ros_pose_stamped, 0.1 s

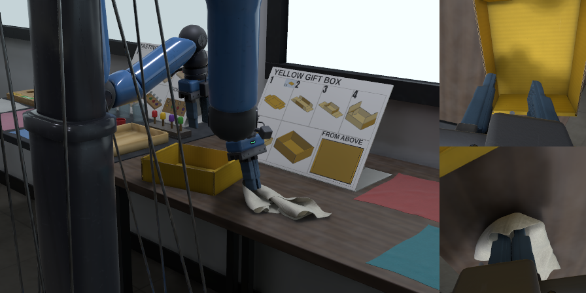R 380 -25 39, 0 -26 -96, 100 0 0, 6. L 411 192 160, 10 -1 -99, -99 1 -10, 40. Base. Camera -687 -894 553, 70 65 -29, 68 -73 1
right_pose: {position: {x: 0.3803, y: -0.0247, z: 0.0393}, orientation: {x: 0.702, y: 0.699, z: -0.092, w: 0.095}}
right_gripper: {position: 0.0057}
left_pose: {position: {x: 0.4105, y: 0.1920, z: 0.1604}, orientation: {x: -0.702, y: 0.711, z: -0.040, w: 0.034}}
left_gripper: {position: 0.0405}
base: {forward: 0.0000, left: 0.0000, turn_left: 0.000}

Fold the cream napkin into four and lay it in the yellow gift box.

right_pose: {position: {x: 0.3798, y: -0.0076, z: 0.0344}, orientation: {x: 0.702, y: 0.700, z: -0.093, w: 0.092}}
right_gripper: {position: 0.0002}
left_pose: {position: {x: 0.4105, y: 0.1918, z: 0.1605}, orientation: {x: -0.702, y: 0.711, z: -0.040, w: 0.034}}
base: {forward: 0.0000, left: -0.0001, turn_left: 0.000}
